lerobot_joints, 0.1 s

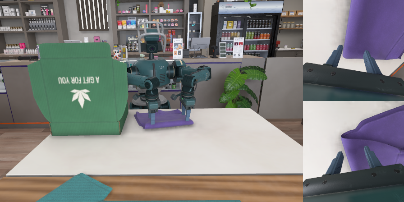R joints 99 11 -101 52 -72 95 -51, 562 -89 54, -17 0 -99, -99 -3 17, 55. L joints 96 15 -94 57 102 -98 -46, 555 105 55, -16 0 -99, -99 -3 16, 55. Torso joints 248. Base. Camera 1548 -240 472, -94 15 -30, 16 99 -2
{"right_j1.pos": 98.6, "right_j2.pos": 11.0, "right_j3.pos": -100.8, "right_j4.pos": 52.4, "right_j5.pos": -71.7, "right_j6.pos": 95.3, "right_j7.pos": -51.2, "right_grip.pos": 50, "left_j1.pos": 95.7, "left_j2.pos": 15.2, "left_j3.pos": -93.5, "left_j4.pos": 57.4, "left_j5.pos": 101.8, "left_j6.pos": -98.1, "left_j7.pos": -45.8, "left_grip.pos": 50, "t1.pos": 248.3, "forward.pos": 0.0, "left.pos": 0.0, "turn_left.pos": 0.0}

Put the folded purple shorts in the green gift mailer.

{"right_j1.pos": 97.7, "right_j2.pos": 11.2, "right_j3.pos": -101.0, "right_j4.pos": 52.9, "right_j5.pos": -72.2, "right_j6.pos": 94.2, "right_j7.pos": -51.0, "right_grip.pos": 50, "left_j1.pos": 94.6, "left_j2.pos": 15.4, "left_j3.pos": -93.7, "left_j4.pos": 57.8, "left_j5.pos": 101.1, "left_j6.pos": -97.2, "left_j7.pos": -45.8, "left_grip.pos": 50, "t1.pos": 248.3, "forward.pos": -0.2, "left.pos": 0.1, "turn_left.pos": 0.0}
